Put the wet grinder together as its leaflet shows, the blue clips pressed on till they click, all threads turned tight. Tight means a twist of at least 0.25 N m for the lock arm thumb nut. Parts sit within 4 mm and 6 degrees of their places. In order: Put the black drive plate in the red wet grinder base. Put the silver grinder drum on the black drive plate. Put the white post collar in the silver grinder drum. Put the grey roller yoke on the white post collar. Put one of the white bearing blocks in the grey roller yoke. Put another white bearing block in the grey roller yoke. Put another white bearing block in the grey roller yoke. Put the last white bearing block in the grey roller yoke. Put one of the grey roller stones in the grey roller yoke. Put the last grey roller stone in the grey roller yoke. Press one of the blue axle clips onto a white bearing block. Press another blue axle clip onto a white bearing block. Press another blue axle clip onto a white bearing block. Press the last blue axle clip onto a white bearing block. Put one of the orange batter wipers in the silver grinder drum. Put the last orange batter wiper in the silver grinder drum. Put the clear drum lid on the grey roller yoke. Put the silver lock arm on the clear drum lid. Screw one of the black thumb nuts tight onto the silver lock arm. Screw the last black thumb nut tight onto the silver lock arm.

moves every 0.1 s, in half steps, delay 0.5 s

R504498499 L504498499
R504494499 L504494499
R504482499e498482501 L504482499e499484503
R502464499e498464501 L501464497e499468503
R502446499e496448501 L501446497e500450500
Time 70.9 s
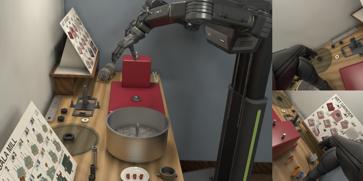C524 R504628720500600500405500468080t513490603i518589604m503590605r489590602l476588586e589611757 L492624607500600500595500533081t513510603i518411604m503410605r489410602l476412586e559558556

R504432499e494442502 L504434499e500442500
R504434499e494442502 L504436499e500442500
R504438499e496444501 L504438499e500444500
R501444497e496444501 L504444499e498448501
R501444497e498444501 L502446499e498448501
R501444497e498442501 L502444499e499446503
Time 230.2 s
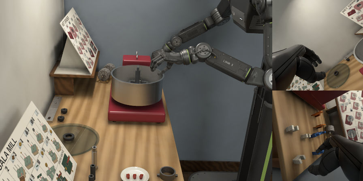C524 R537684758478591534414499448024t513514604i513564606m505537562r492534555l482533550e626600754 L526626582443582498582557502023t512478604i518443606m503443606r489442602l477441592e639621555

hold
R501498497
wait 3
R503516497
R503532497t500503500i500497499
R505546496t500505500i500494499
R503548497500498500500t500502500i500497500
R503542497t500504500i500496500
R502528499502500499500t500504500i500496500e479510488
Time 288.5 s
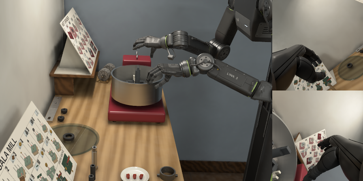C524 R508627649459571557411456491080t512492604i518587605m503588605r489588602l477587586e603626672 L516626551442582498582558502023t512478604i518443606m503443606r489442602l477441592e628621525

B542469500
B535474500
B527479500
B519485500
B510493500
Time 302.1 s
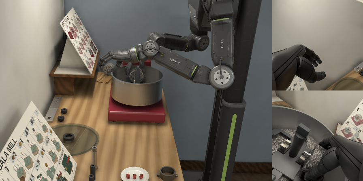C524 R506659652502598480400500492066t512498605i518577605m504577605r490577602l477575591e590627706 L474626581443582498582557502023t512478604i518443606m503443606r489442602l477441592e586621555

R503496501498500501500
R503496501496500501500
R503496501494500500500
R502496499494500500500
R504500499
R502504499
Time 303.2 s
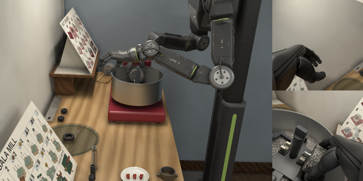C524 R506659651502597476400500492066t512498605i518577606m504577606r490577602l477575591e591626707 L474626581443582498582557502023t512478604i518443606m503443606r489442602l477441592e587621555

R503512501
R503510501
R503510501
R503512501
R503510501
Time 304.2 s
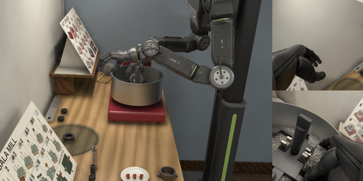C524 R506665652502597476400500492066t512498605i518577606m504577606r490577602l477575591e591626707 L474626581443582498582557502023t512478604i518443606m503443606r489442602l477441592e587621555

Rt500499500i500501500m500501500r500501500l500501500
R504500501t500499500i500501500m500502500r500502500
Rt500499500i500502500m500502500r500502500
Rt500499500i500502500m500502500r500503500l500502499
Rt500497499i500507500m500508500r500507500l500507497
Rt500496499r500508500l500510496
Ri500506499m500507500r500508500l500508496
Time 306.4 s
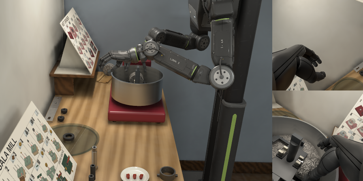C524 R505648654495597476400493493080t513492604i518587605m504587605r489588602l477587586e591626708 L474626581443582498582557502023t512478604i518443606m503443606r489442602l477441592e587621555

R445488631509520508500e483476566
R443504633508522504500
R444512635509522501500
R444514635509522501500
R446516634509520503500
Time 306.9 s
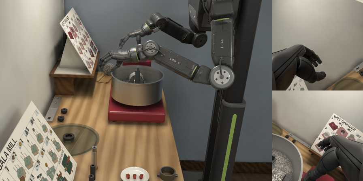C524 R494630676473594481404473499080t512491604i518587605m504588605r489588602l477587587e588623720 L474626581442582498582558502023t512478604i518443606m503443606r489442602l477441592e587620555

R446520634509520503500
R447528632509522503500
R448538629509522501500
R453554624508518493500
R457572616506512486500
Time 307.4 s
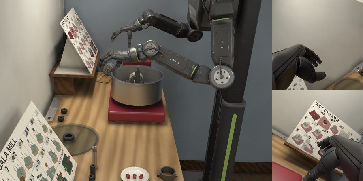C524 R483632701470595489405471511080t512491604i518587605m504588605r489588602l477587587e585618731 L474626581443582498582557502023t512478604i518443606m503443606r489442602l477441592e587620555

R463588608505506477500
R468602598504502472500
R474610590503502470500
R477612581501502470500
R482604571502500474500
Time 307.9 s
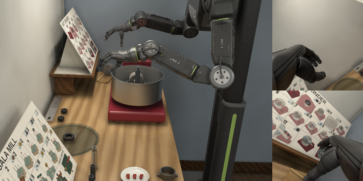C524 R471643730473596498406474521080t512491604i518587605m504588605r489588602l477587587e580615737 L474626581443582498582558502023t512478604i518443606m503443606r489442602l477441592e587620555

R485590559502500479500
R490566543503500482500
R494546529
R498526515502500493500
hold
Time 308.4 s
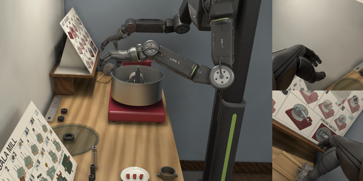C524 R466665747493600499403493522080t512491604i518587605m504588605r489588602l477587587e567611741 L474626581443582498582557502023t512478604i518443606m503443606r489442602l477441592e587620555

hold
hold
hold
hold
hold
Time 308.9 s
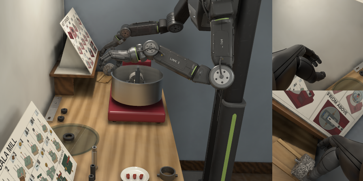C524 R465673752500600500402500522080t512491604i518587605m504588605r489588602l477587587e560610740 L474626581443582498582557502023t512478604i518443606m503443606r489442602l477441592e587620555

R501500497
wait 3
R503516497
R504536499500502500500
R504554499
R504564499t500503501i500498501m499497501r500497500l500499501
R504564499501502502500t500505501i500495501m500498500l500498501
R504562499t500502500m500497500l500499501
R504548499t500504500i500495500m500495500r500495500l500496502
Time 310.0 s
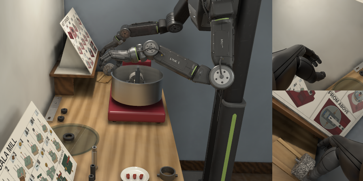C524 R465676752500600500402500522080t512491604i518587605m504588605r489588602l477587587e559610739 L474626581443582498582557502023t512478604i518443606m503443606r489442602l477441592e587620555

R504534499500502500500t500504500i500496500m500495500r500495500l499496502
R502518499t500505500i500496500m500495500r500495500l500497502
Rt500504500i500496500m500495500r500495500l500497501
Rt500499500i500501500m500495500r500495500l500496502
Rt500507501i500498500m500499500r500495500l500497501
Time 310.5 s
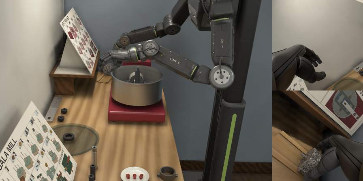C524 R465689752500600500403500523074t513495604i518582606m504584605r490584602l477584588e554612734 L474626581443582498582557502023t512478604i518443606m503443606r489442602l477441592e587620555

Rt501522501i499490501m500496500r500498500
R504500499t502537497i499482500m500492500r500496500
Rt502540495i499480500m500490500r500494501
Rm500489500l500499500
R502490499m500489499 L501498489
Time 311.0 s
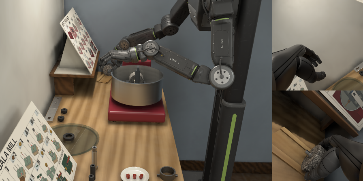C524 R465691752500600500403500524070t513497604i518580605m504579605r490578602l477577591e552612732 L474626581443582498582557502023t512478604i518443606m503443606r489442602l477441592e587620555

R502470499r501494500 L501498470
R502444499 L504498446
R502414499 L506498425
R502392499 L507498416
R501386497 L506498419
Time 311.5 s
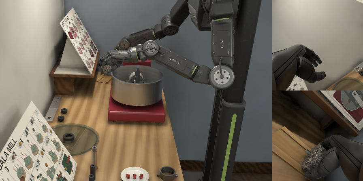C524 R466691752500600500403500524065t513501605i517579605m503579605r489579602l477575591e553612732 L474626581443582498582558502023t512478604i518443606m503443606r489442602l477441592e587620554

R501392497t499537494i500479499 L504498434
R502408499 L503498451
R500426500500500500500 L503498470
R502446499 L503500482
R502464499
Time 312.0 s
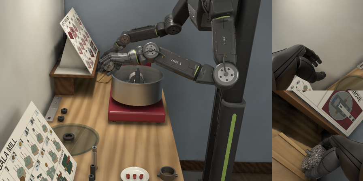C524 R466678752500600500403500524065t514501605i517579605m503579605r489579602l477575591e560611739 L474626569442582498582558502023t512478604i518443606m503443606r489442602l477441592e589614545

hold
hold
hold
hold
B496500500
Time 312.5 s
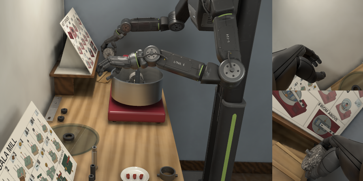C524 R466662752500600500403500524065t513501605i517579605m503579605r489579602l477575591e563608743 L474626561443582498582557502023t512478604i518443606m503443606r489442602l477441592e591611540

B485499500
B470499501
B456499501
B446498501
B443498501
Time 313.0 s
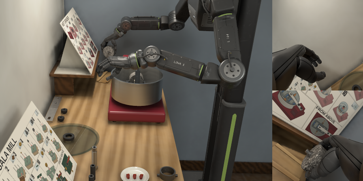C524 R466662752500600500403500524065t513501605i517579605m503579605r489579602l477575591e563608743 L475626561443582498582557502023t512478604i518443606m503443606r489442602l477441592e591611540

B446498501
B454498501
B467499501
B483500501
Rt499537494i500479500m501488499
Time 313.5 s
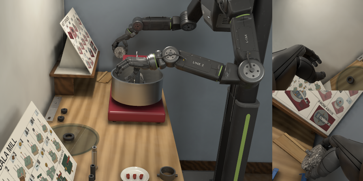C524 R490661753500600500403500524065t513501605i517579605m503579605r489579602l477575591e587608745 L499625562442582498582558502023t512478604i518443606m503443606r489442602l477441592e615611542

hold
hold
hold
hold
hold
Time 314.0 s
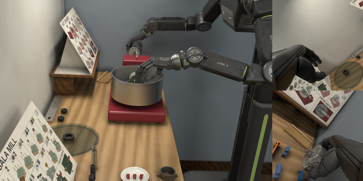C524 R504661754500600500403500524065t512501605i518579605m503579605r489579602l477575591e600608745 L514626563442582498582558502023t512478604i518443606m503443606r489442602l477441592e629611543

L504498499
hold
hold
Rt502537495
hold
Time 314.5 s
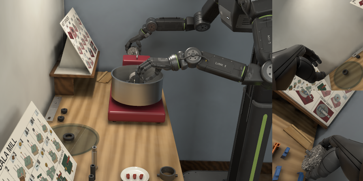C524 R503661754500600500403500524065t511501605i518579605m504579605r490579602l477575591e600608746 L513626563442582498582558502023t512478604i518443606m503443606r489442602l477441592e630611542

hold
R505478477500500506500
R505462455499500511500
R508438424499500517500
R510422405500500521500
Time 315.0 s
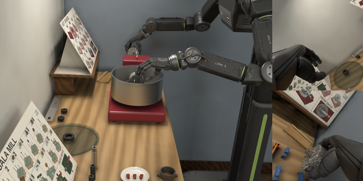C524 R503661753500600500403500524065t512501605i518579605m504579605r490579602l477575591e600608745 L513626563443582498582557502023t512478604i518443606m503443606r489442602l477441592e629611543

R512410391500500525500
R513406387500500527500
R510404386498500528500
R510406384498500528500
R511408381498500528500
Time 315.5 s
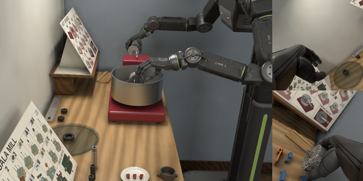C524 R503652742490600500403491524065t512501605i518579605m504579605r490579602l477575591e605610744 L513626563443582498582557502023t512478604i518443606m503443606r489442602l477441592e629611543

R510410379499500530500
R514418376499498530500t503537495m500489499r499494501
R514428372498498528500
R516446365500494519500
R516460359502490508500
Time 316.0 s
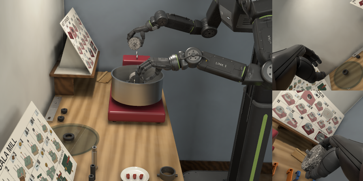C524 R504635720473596500406474524065t512501605i518579605m504579605r490579602l477575591e609616736 L513626562443582498582557502023t512478604i518443606m503443606r489442602l477441592e629611543

R518476356504486501500
R520490355506484498500
R520498355505484496500e474512422
R522504355505484496500e475508422
R522506355505484496500t500537495r501496500e475506420
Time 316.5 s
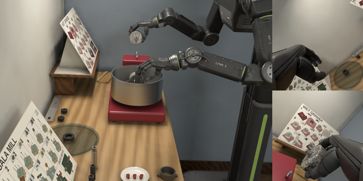C524 R506622694458591499411459522065t514501605i518579605m504579605r489578603l477575591e607624720 L513626562443582498582557502023t512478604i518443606m503443606r489442602l477441592e629611543

R522508355505484496500e478504417
R522506357505484496500e477500415
R522508357505484496500e479494414
R520514357505482496500e468488430
R516526363505482494500e448480454
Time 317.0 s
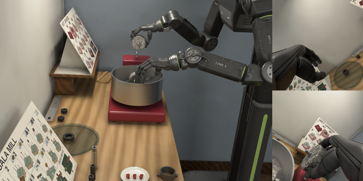C524 R510622660460592499409461509065t514501605i518579605m504579605r489578603l477575591e601626704 L513626562443582498582557502023t512478604i518443606m503443606r489442602l477441592e629611543

R508544384504484486500e431474473
R499564410502488474500e423470482
R490580440501492464500e423468489
R483586466501496458500e425464494
R479584486501500458500e428464504
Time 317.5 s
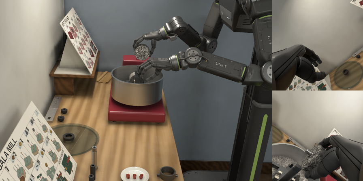C524 R513626633463593498407463498065t513501605i518579605m504579605r489579602l477575591e595625688 L513626562443582498582557502023t512478604i518443606m503443606r489442602l477441592e629611543

R481578500501500462500e433464508
R483560507499502471500e449470510
R488542508498500480500t499537495e464478507
R494522506498500488500e478486505
hold
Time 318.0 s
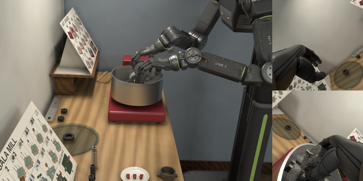C524 R511644619488599499401488492065t513501605i518579605m504579605r490579602l477575591e580618685 L513626562443582498582557502023t512478604i518443606m503443606r489442602l477441592e629611543

hold
hold
hold
hold
hold
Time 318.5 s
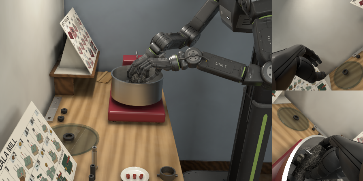C524 R509652620500600499400499492065t512501605i518579605m504579605r489579602l477575591e573614687 L513626562443582498582557502023t512478604i518443606m503443606r489442602l477441592e629611543

R502494506
R502494508t502537495
hold
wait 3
R503510501
R504524499
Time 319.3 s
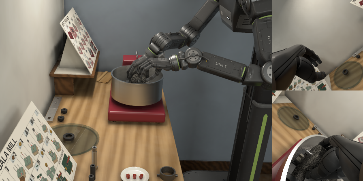C524 R509652620500600499400500492065t512501605i518579605m504579605r489579602l477575591e573614687 L513626562443582498582557502023t512478604i518443606m503443606r489442602l477441592e629611543

R504532501
R503530501
R503518503
hold
hold
hold
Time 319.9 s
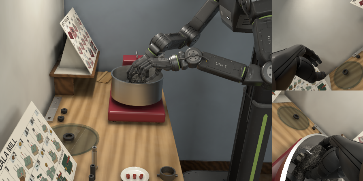C524 R509654620500600499400500492065t512501605i518579605m504579605r489579602l477575591e574615687 L513626562443582498582557502023t512478604i518443606m503443606r489442602l477441592e629611543

R503496501
Rt503537495m499489500
hold
R503498501499502498500
R501502502
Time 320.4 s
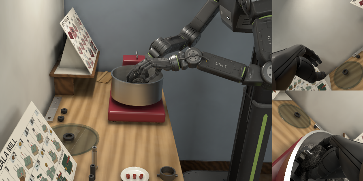C524 R509658620500600499400500492065t512501605i518579605m504579605r489579602l477575591e575615687 L513626562443582498582557502023t512478604i518443606m503443606r489442602l477441592e629611543

R501506502
R503508501
R503508501
R504510501
R503496501
hold
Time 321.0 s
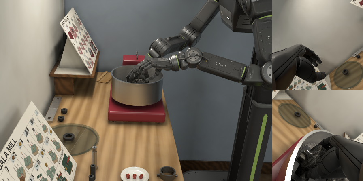C524 R509659620501600499400501493065t513501605i518579605m503579606r489579602l477575591e575615686 L513626562443582498582557502023t512478604i518443606m503443606r489442602l477441592e629611543

hold
hold
Rt501537495i500478500m501488499
hold
hold
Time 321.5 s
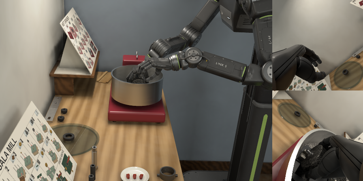C524 R509659620501600498400501493065t513501605i518579605m503579606r489579602l477575591e575615686 L513626562443582498582558502023t512478604i518443606m503443606r489442602l477441592e629611543

R503494501
R503488501
hold
R503488501
hold
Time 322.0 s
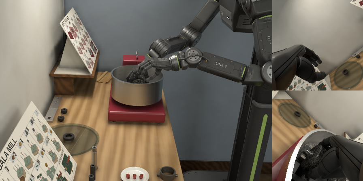C524 R509659620501600499400501493065t513501605i518579606m503579606r489579602l477575591e575615686 L513626562443582498582557502023t512478604i518443606m503443606r489442602l477441592e629611543

hold
hold
hold
R503496503503500501500
R503496503504498501500
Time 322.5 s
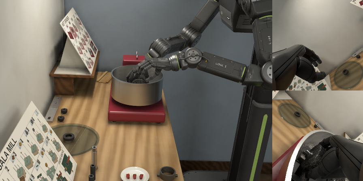C524 R509658620501600499400501493065t513501605i518579606m503579606r489579602l477575591e575615686 L513626562443582498582557502023t512478604i518443606m503443606r489442602l477441592e629611543

R503496503505498503500
R503496503505498503500
R503498503t500537495
R503502503503498501500
R503508503e494496502
R503510503e492494502
R503510501e490494503
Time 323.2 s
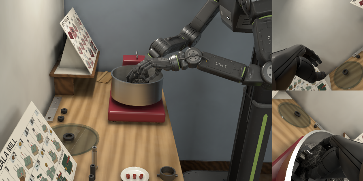C524 R509658620500600501400500492065t513501605i518579606m503579606r490579602l477575591e575615686 L513626562443582498582557502023t512478604i518443606m503443606r489442602l477441592e629611543

R503510501e492494500
R503510501e492496500
R501510504e494496500
R503512503e496498499
R503494501e501500497
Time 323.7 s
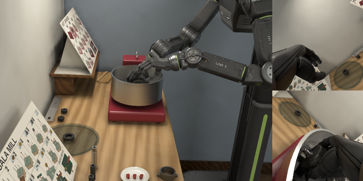C524 R509661620499600502400500492065t512501605i518579606m503579606r490579602l477575591e574615686 L513626562443582498582557502023t512478604i518443606m503443606r489442602l477441592e629611543

hold
hold
hold
Rt503537495
hold
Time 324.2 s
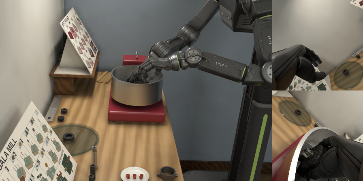C524 R510662621499600502400499492065t511501605i518579606m503579606r489579602l477575591e573614687 L513626562442582498582558502023t512478604i518443606m503443606r489442602l477441592e629611543

R501492504
R501486502
R501480502
R503478501
R503482503
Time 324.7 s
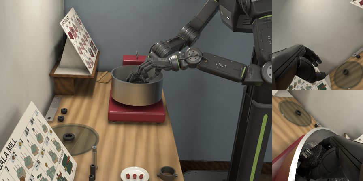C524 R510661620499600502400500492065t511501605i518579606m503579606r490579602l477575591e573614687 L513626562443582498582557502023t512478604i518443606m503443606r489442602l477441592e629611543

hold
hold
R503494501
hold
hold
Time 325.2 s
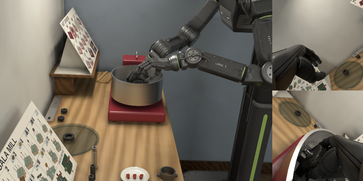C524 R509659620499600502400500492065t512501605i518579606m503579606r490579602l477575591e573614687 L513626562443582498582557502023t512478604i518443606m503443606r489442602l477441592e629611543

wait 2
R503494501504500499500
R503496501506500500500
R503500501506500500500
R503506501e492494496
R503508501e491494499
R503510503e492494500
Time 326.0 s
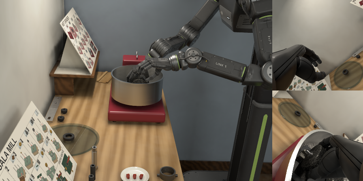C524 R509659620500600503400500492065t512501605i518579606m503579606r490579602l477575591e573614687 L513626562443582498582557502023t512478604i518443606m503443606r489442602l477441592e629611543

R501510504e492494500
R501510504e494494500
R503510501e493496498
R503510501e495496497
R503510501e497498497
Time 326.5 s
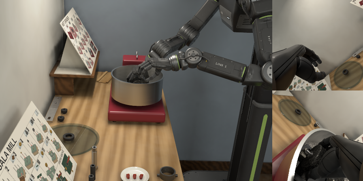C524 R510660620500600505400500492065t512501605i518579606m503579606r490579602l477575591e572613686 L513626562443582498582557502023t512478604i518443606m503443606r489442602l477441592e629611543

R503510503
R503510503t503537495
hold
hold
hold
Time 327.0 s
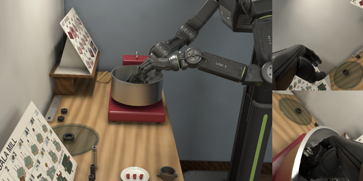C524 R509664620500600505400500492065t512501605i518579606m503579606r490579602l477575591e571613686 L513626562443582498582557502023t512478604i518443606m503443606r489442602l477441592e629611543

R503496501
hold
hold
hold
hold
hold
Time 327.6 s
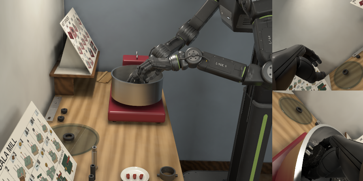C524 R509665620500600505400500492065t514501605i518579606m503579606r490579602l477575591e571613686 L513626562443582498582557502023t512478604i518443606m503443606r489442602l477441592e629611543

Rt500532497i499481500m500490499r500496500l500499501
Rt500513501i500492501m500496500r500498500l500500501
Rt500499500i500501500m500501500r500501500
Rt500499500l500501499
Rt500499500i500502500m500502500r500502500l500503499
Rt500499500i500502500m500502500r500503500l500505498
R501498502t500496500m500505500r500505500l500506498
Rt500494500i500504500m500506500r500506500l499509496
Ri500504500
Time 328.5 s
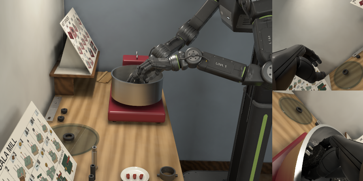C524 R509665620500600505400500492068t513499605i518580606m503580606r490580602l478574592e571613686 L513626562443582498582557502023t512478604i518443606m503443606r489442602l477441592e629611543

R503490503r500503500l499506497
R503472503t499499500i500501500l499504498
R503458503
R501456502
R501466502
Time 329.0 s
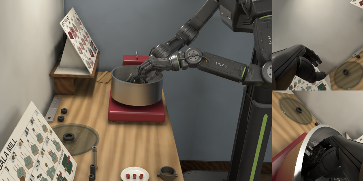C524 R509665620500600505400500492080t513493604i518586605m503586606r489586602l477582589e571613686 L513626562443582498582557502023t512478604i518443606m503443606r489442602l477441592e629611543

R501480502
R503490501
hold
hold
hold
